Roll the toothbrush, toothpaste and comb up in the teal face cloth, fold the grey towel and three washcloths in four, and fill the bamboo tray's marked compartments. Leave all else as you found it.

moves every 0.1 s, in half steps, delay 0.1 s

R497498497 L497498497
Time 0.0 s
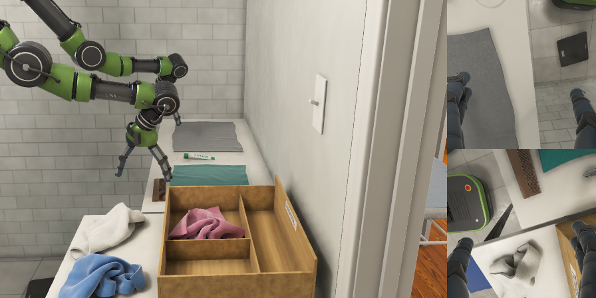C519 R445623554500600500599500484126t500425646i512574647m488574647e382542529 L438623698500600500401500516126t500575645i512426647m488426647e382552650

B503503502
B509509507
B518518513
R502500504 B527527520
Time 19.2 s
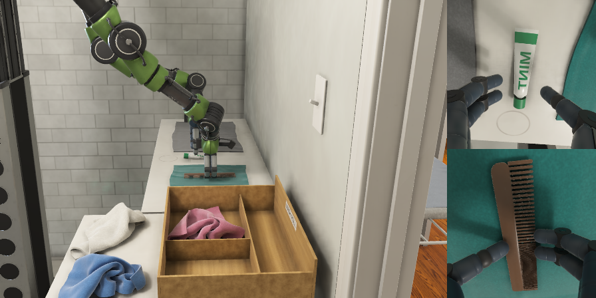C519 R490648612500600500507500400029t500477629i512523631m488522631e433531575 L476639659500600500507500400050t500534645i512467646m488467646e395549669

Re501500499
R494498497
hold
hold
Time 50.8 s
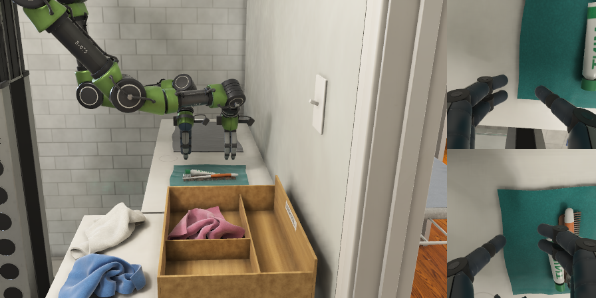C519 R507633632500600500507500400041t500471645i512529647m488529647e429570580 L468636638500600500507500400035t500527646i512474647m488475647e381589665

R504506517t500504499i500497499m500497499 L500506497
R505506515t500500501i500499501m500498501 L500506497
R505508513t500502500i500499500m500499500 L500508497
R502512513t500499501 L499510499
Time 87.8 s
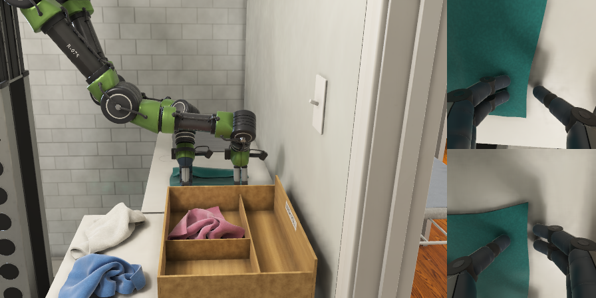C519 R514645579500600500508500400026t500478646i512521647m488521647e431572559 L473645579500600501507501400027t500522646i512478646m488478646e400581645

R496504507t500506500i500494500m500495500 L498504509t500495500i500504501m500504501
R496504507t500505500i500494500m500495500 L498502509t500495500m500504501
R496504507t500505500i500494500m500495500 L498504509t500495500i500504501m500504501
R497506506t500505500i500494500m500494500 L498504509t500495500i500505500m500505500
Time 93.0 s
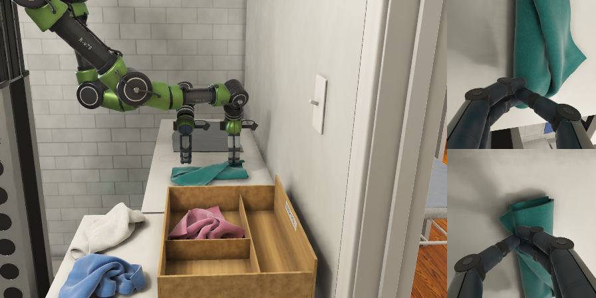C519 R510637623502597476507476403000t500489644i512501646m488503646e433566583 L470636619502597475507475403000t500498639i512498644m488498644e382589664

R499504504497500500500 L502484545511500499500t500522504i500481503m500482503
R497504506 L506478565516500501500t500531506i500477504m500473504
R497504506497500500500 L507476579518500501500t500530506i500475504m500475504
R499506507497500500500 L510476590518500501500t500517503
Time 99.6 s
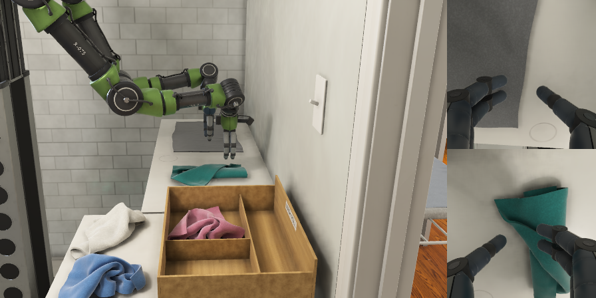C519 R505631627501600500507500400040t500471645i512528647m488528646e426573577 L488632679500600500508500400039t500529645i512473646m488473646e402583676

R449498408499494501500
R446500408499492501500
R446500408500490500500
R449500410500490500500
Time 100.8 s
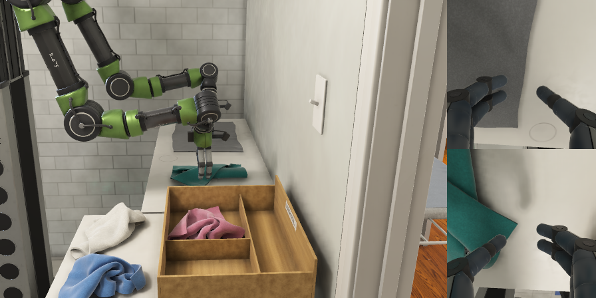C519 R485634587500600500524500403040t500471645i512528647m488528646e403586560 L488632679500600500508500400039t500529645i512473646m488473646e403583676

hold
hold
hold
R497504519
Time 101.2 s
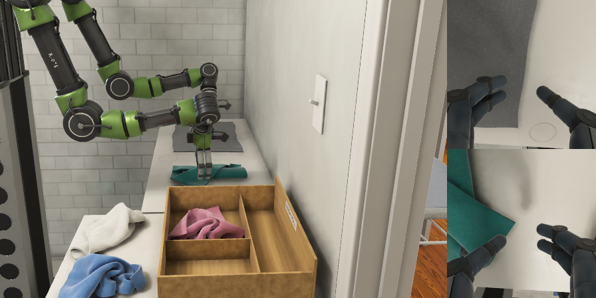C519 R485635587500600500525500403040t500471645i512528647m488528646e403586560 L488632679500600500508500400039t500529645i512473646m488473646e403583676

R495512536
R495524541
R496532534
R498540520499500499500
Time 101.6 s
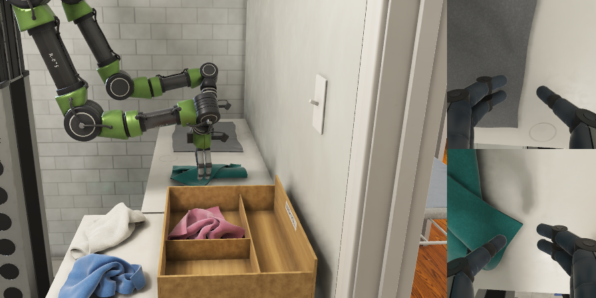C519 R484637591500600500525500403040t500471645i512528647m488528646e403586561 L488632679500600500508500400039t500529645i512473646m488473646e403583676

R498542509
R497530503
hold
hold
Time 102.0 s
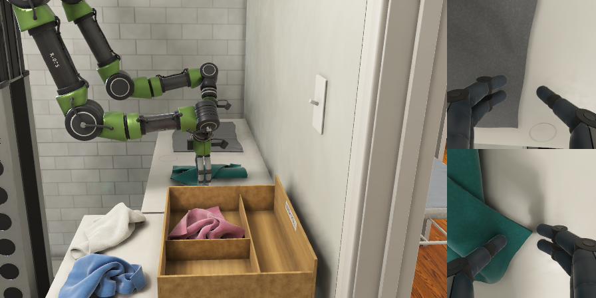C519 R484643594500600499525499403040t500471645i512528647m488528646e403586561 L488632679500600500508500400039t500529645i512473646m488473646e403583676

hold
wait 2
R499500499
hold
R499502499
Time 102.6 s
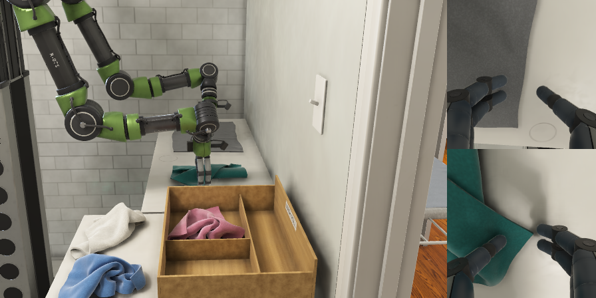C519 R484644594500600499525499403040t500471645i512528647m488528646e403586561 L488632679500600500508500400039t500529645i512473646m488473646e403583676

R499504499
R499504499
R499504499
R499504499
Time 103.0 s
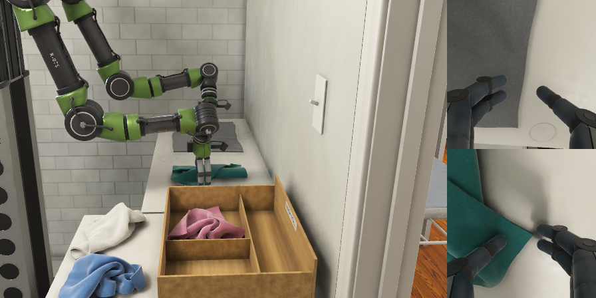C519 R484645594500600499525499403040t500471645i512528647m488528646e403586561 L488632679500600500508500400039t500529645i512473646m488473646e403583676

R499504499
R499506499
hold
R499506499
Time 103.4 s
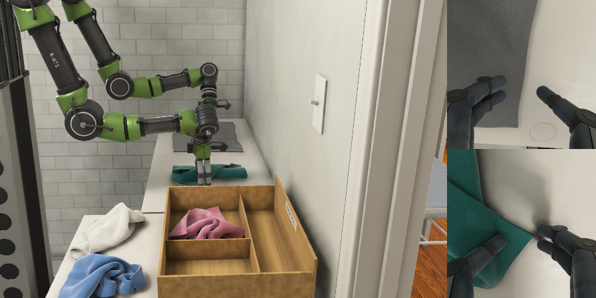C519 R484645594500600500525500403040t500471645i512528647m488528646e403586561 L487632679500600500508500400039t500529645i512473646m488473646e403583676

R499498499
hold
hold
hold
hold
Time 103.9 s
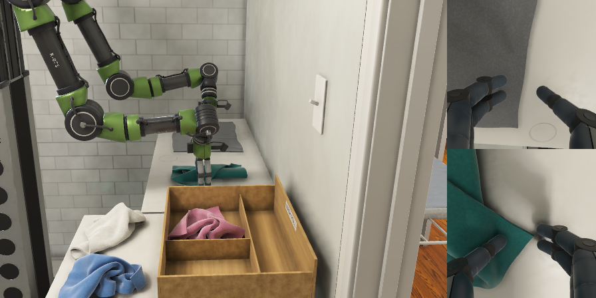C519 R484645594500600500525500403040t500471645i512528647m488528646e403586561 L488632679500600500508500400039t500529645i512473646m488473646e403583676

hold
R497500500
R497502500t500499501
R497504500
R499504499
hold
R499504499
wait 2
R497504500t500505500i500495500m500496500
R497504503
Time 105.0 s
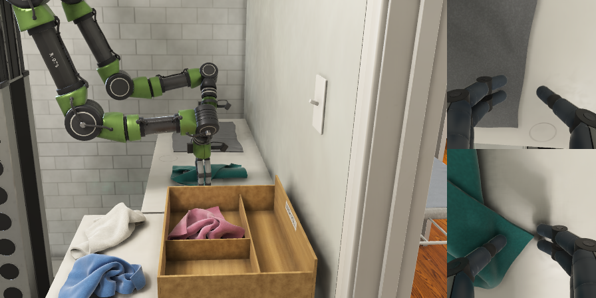C519 R484645594500600500525500403040t500471646i512528647m488528646e404586561 L488632679500600500508500400039t500529645i512473646m488473646e403583676

R496504504t500505500i500495500m500496500
R496504504t500505500i500495500m500496500
R496504504t500505500i500495500m500496500
R496504504t500505500i500495500m500496500
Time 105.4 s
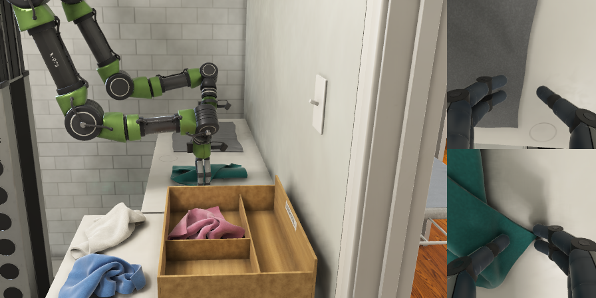C519 R484645595500600500525500403030t500476646i512523647m488524646e403586562 L488632679500600500508500400039t500529645i512473646m488473646e403583676

R496504504t500505500i500495500m500496500
R496504504t500505500i500495500m500496500
R496506504t500505500i500495500m500496500
R495506506t500505500i500495500m500496500
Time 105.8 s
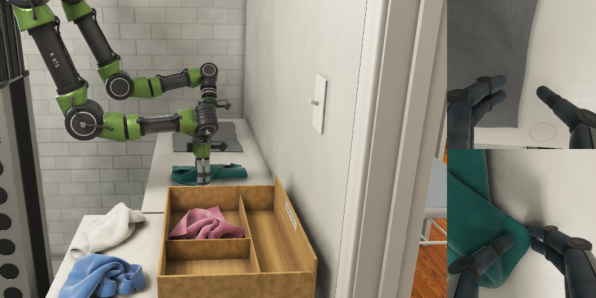C519 R484645596500600500525500403019t500481645i512517647m488519646e403586562 L488632679500600500508500400039t500529645i512473646m488473646e403583676

R495504506t500505500i500495500m500496500
R496504504t500504500i500495500m500496500
R496504504t500504500i500495500m500496500
R496506504t500504500i500495500m500496500
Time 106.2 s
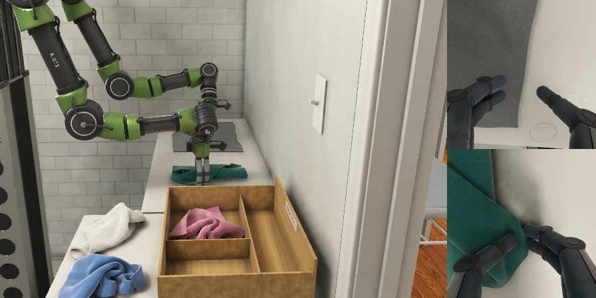C519 R483646597500600500525500403009t500487645i512511647m488514646e403586562 L488632679500600500508500400039t500529645i512473646m488473646e403583676

R496504504i500495500m500495500
Rt500504501i500494500m500495500
R497506500i500494500m500495500
Rt500499500i500493499m500494500
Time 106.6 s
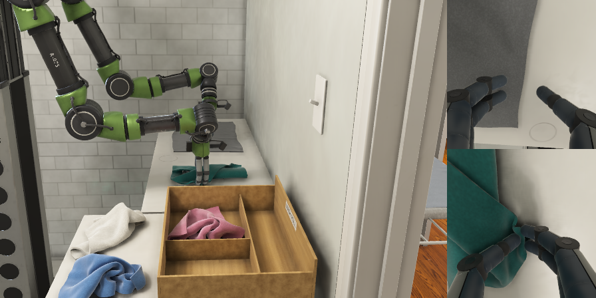C519 R483646598500600500525500403001t500490645i512507648m488510647e403586562 L488632679500600500508500400039t500529645i512473646m488473646e403583676

Rm500494500
Ri500495498m500493499
R497506500m500492499
Rt500510496i500488495m500490495
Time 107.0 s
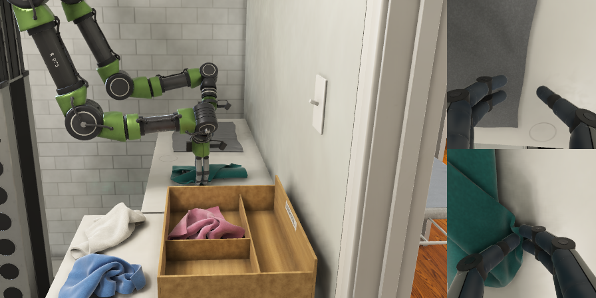C519 R483645598500600500525500403000t500489645i512505648m488507648e403586562 L488632679500600500508500400039t500529645i512473646m488473646e403583676

Rt500521489i500480489m500482490
Rt500530481i500472483m500475484
hold
Rt500528483m500478486
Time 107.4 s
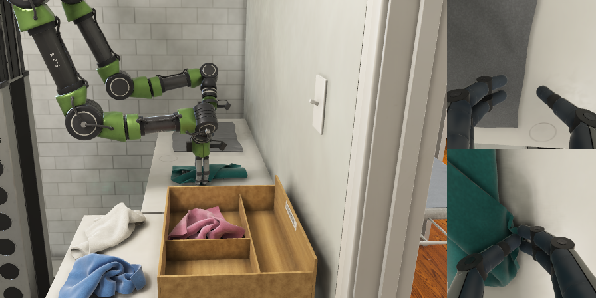C519 R483646598500600500525500403000t500491644i512503647m488503646e403586563 L488632679500600500508500400039t500529645i512473646m488473646e403583676

Rt500524485i500476485
R496500499
R493492502
R492484506
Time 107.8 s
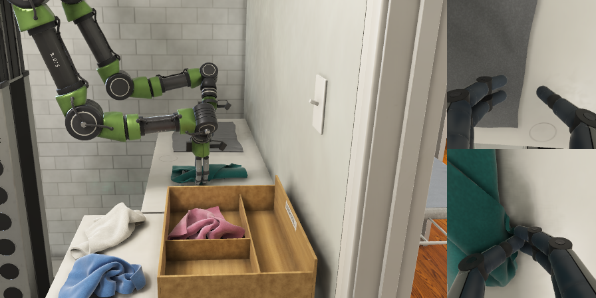C519 R483646598500600500525499403000t500495642i512499646m488503646e403586563 L488632679500600500508500400039t500529645i512473646m488473646e403583676

R489474509
R489468509
R489468509
R490472508
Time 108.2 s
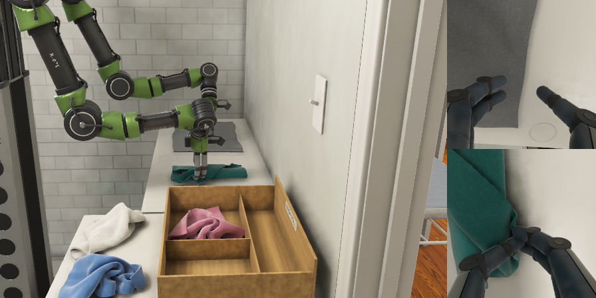C519 R482642600500600499525499403000t500496642i512497645m488503646e402586563 L488632679500600500508500400039t500529645i512473646m488473646e403583676

hold
hold
hold
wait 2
R493486502501500501500
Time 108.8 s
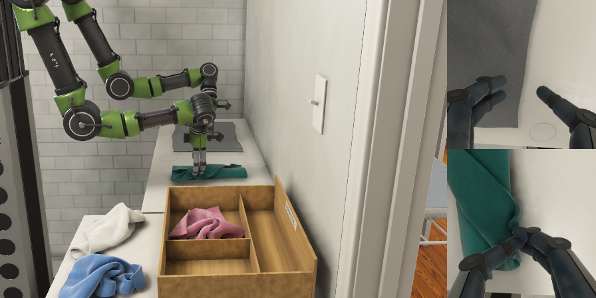C519 R481639601500600499525499403000t500496642i512497645m488503646e401586563 L488632679500600500508500400039t500529645i512473646m488473646e403583676

R486474506
R479464511
R474460517
R467460521
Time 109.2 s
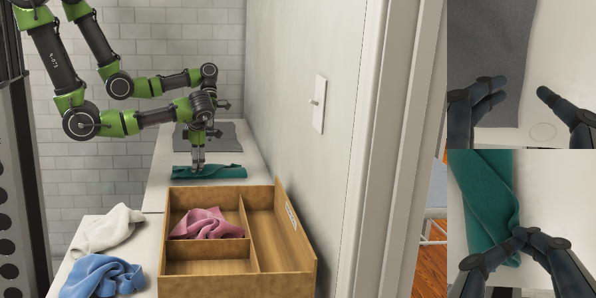C519 R479636601500600500525500403000t500496642i512497645m488503646e400587563 L488632679500600500508500400039t500529645i512473646m488473646e403583676

R462462525499502499500
R455464532496502499500
R449468538490500499500
R450480546486500498500
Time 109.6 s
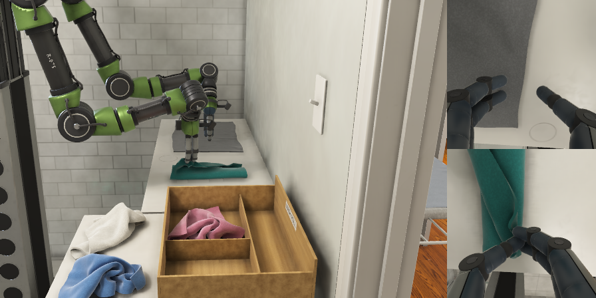C519 R473629606500600499524499403000t500496642i512497645m488503646e396587563 L488632679500600500508500400039t500529645i512473646m488473646e403583676

R454496550483500495500
R462512557483500495500
R467526557483500495500
R474536552481500497500
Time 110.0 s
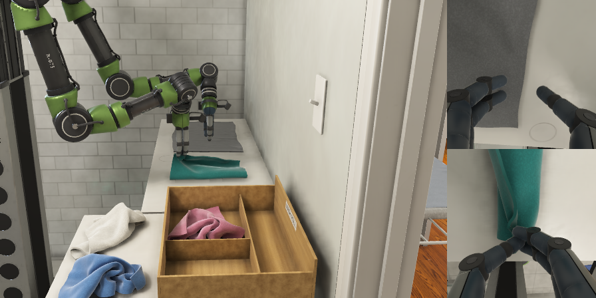C519 R466628614502599490524489404000t500496642i512497645m488503646e393588565 L488632679500600500508500400039t500529645i512473646m488473646e403583676

R479542543483500495500
R488546535486500495500t500521487
R491546527490500496500
R494544519493500499500
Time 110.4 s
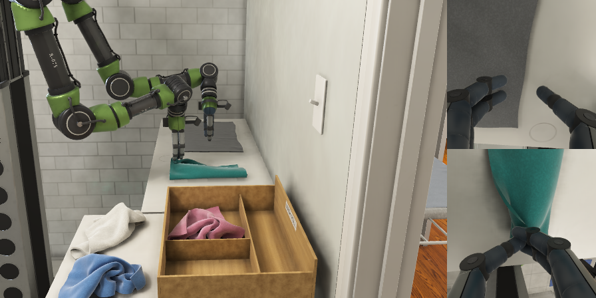C519 R462634622505598479524478405000t500497641i512496644m488503646e393588568 L488632679500600500508500400039t500529645i512473646m488473646e403583676

R496538513496500499500
R496524507
R497512503
hold
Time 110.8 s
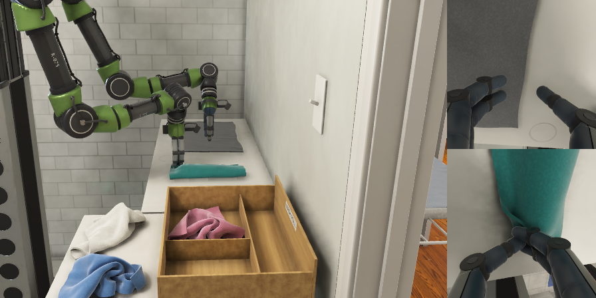C519 R462641625505597475523475406000t500497641i512496644m488503646e394587570 L488632679500600500508500400039t500529645i512473646m488473646e403583676

hold
hold
R499502501503500500500
R499506504506500500500
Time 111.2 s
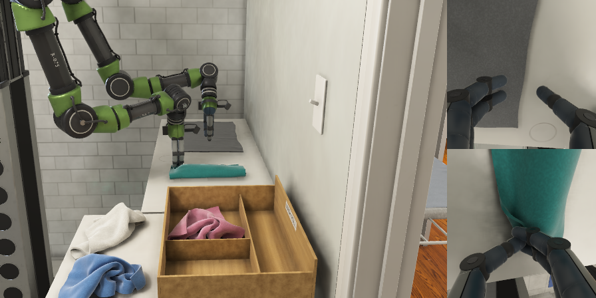C519 R462642625506597475523475406000t500497641i512496644m488503646e394587570 L488632679500600500508500400039t500529645i512473646m488473646e403583676

R499508507507500501500
R498508509507498501500
R497506506
hold
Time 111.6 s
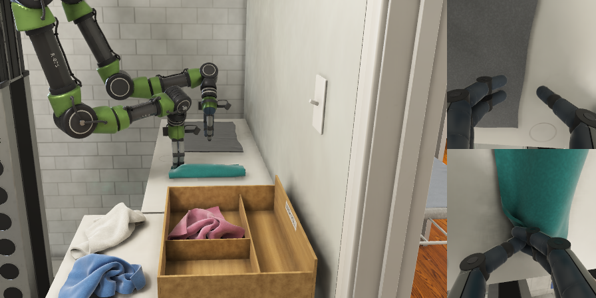C519 R462643626505598479524478405000t500497641i512496644m488503646e394587570 L488632679500600500508500400039t500529645i512473646m488473646e403583676

hold
hold
hold
hold
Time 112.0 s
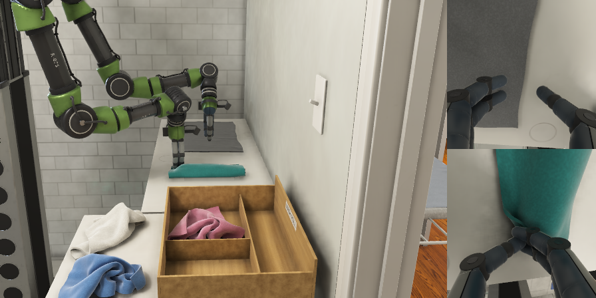C519 R462643627505598479525479405000t500497641i512496644m488503646e394587570 L488632679500600500508500400039t500529645i512473646m488473646e403583676

hold
R499500499504502501500t500518489i500485490m500481488
R500500500507502501500t500503497i500501497m500496495
R499500501510500501500t500485504i500520502m500513500
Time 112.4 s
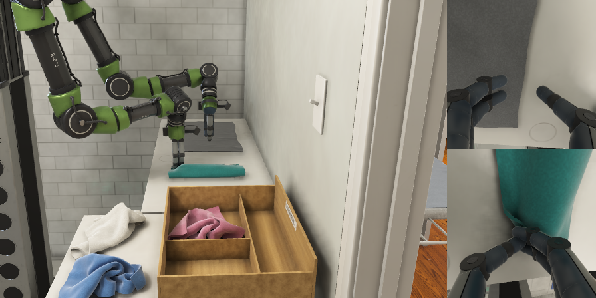C519 R462643627505598480524480405000t500497641i512497644m488503646e394587570 L488632679500600500508500400039t500529645i512473646m488473646e403583676

R499500501510500501500t500479505i500519502m500519501
R496500502511500502500t500476505i500524502m500521502
R496500502509500502500t500488502i500521501m500517501
R497500503509500502500t500496500i500517500m500511500
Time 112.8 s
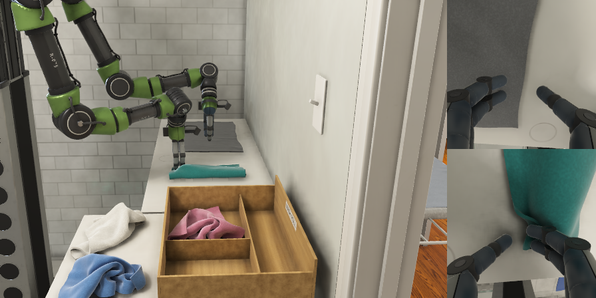C519 R462643628504599486524486404026t500476645i512518646m488522646e393588569 L488632679500600500508500400039t500529645i512473646m488473646e403583676

R497500506509500502500t500501500i500512501m500507500
R497500506509500502500m500503500
R496500507510500501500i500503501m500499500
R496500507510500501500i500501501m500497500
